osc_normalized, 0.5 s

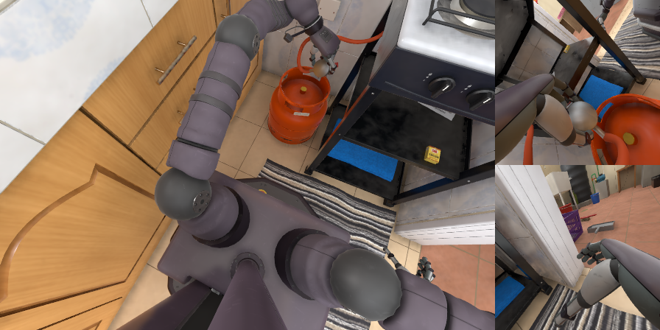R 252 -519 215, 83 12 -55, 18 -98 4, 114, tips 15 -24 137, 21 109 141, 4 109 141, -13 110 136, -28 111 118. L 743 49 440, 21 -20 -96, 35 93 -12, 40, tips 16 -4 140, 15 -79 140, 7 -38 65, -9 -36 58, -23 -35 52. Camera 22 23 1082, 32 16 -93, 44 -90 0

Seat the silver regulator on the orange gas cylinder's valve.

[0.000, 0.000, 0.000, 0.000, 0.000, 0.000, -1.00, 0.000, 0.000, 0.000, 0.000, 0.000, 0.000, 0.000, 0.000, 0.000, 0.000, 0.000, 0.000, 0.000, 0.000, 0.000, -0.019, 0.134, -0.045, 0.333, -0.167, -0.309, 0.57, 0.000, 0.000, 0.000, 0.000, 0.000, 0.000, 0.000, 0.000, 0.000, 0.000, 0.000, 0.000, 0.000, 0.000, 0.000]
